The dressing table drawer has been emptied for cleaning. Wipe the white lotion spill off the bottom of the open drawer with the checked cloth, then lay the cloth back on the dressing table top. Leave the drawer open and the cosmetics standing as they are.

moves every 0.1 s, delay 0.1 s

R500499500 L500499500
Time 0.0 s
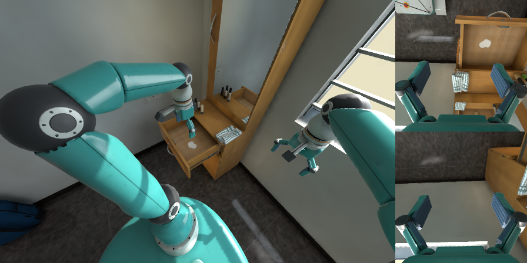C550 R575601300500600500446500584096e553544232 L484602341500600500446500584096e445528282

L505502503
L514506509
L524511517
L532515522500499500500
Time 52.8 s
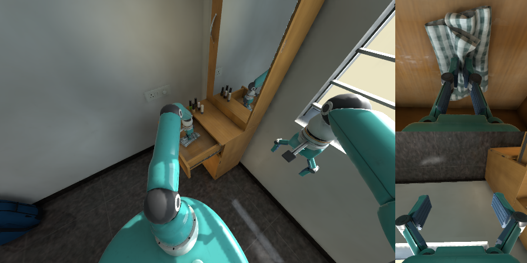C550 R575601300500600500446500584096e553544232 L480702402500600500446500584007e467592353

L487501488
L493501492
L500502497
L507502501
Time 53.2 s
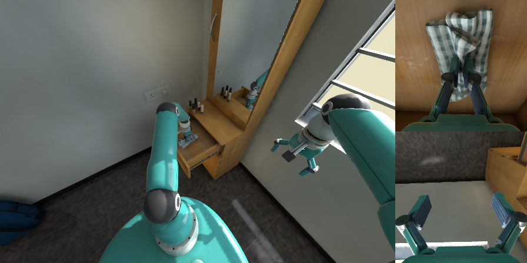C550 R575601300500600500446500584096e553544232 L477703400500600500446500584007e466590353

L513502504
L516502506
L514502506
L508501503
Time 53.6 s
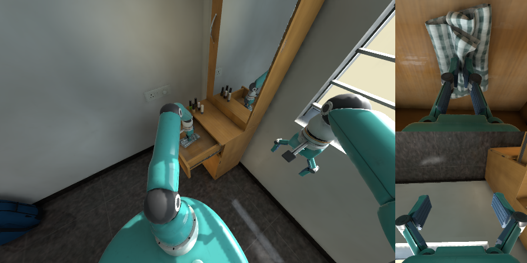C550 R575601300500600500446500584096e553544232 L483703402500600499446500584007e469593354

L502501498
L495502493
L489502488
L486501486
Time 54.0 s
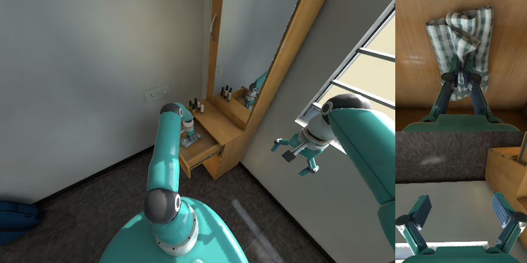C550 R575601300500600500446500584096e553544232 L481703399500600500446500584007e468591353

L487502488
L492502492
L499501496
L507502501
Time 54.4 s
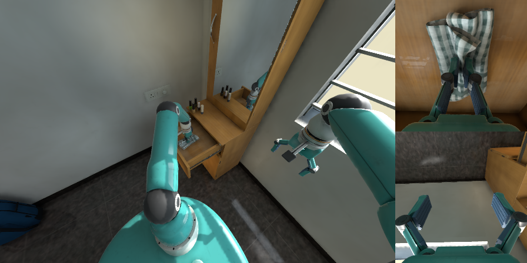C550 R575601300500600500446500584096e553544232 L479703397500600500446500584007e466589353

L514502503
L519501503
L518501500
L513501495
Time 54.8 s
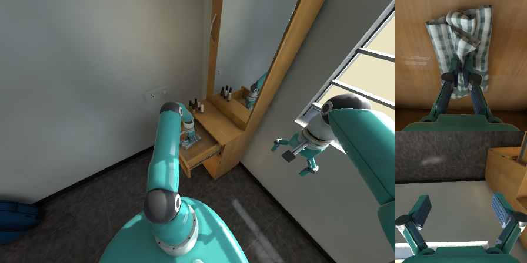C550 R575601300500600500446500584096e553544232 L485702398500600500446500584007e470590353

L506502490
L498501485
L493501481
L491501479
